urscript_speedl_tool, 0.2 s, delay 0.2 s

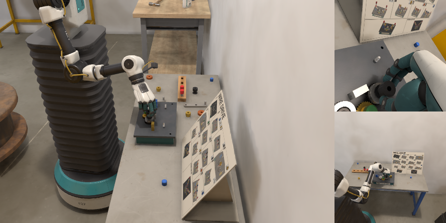R -84 785 1134, 1 100 2, 53 1 -85, 21, tips 14 29 124, 24 65 125, 6 64 125, -10 42 56, -22 42 51. Base. Camera 1696, 0 57 82, 100 0 0

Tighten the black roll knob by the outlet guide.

speedl(in_tool([-0.002, -0.001, 0.003, 0.00, 0.04, 2.20]), a=5)
rq_move(239)
set_thumb([0.000, 0.000, 0.000])
set_index([0.000, 0.000, 0.000])
set_middle([0.000, 0.000, 0.000])
set_ring([0.000, 0.000, 0.000])
set_little([0.000, 0.000, 0.000])
set_base([0.000, 0.000, 0.00])
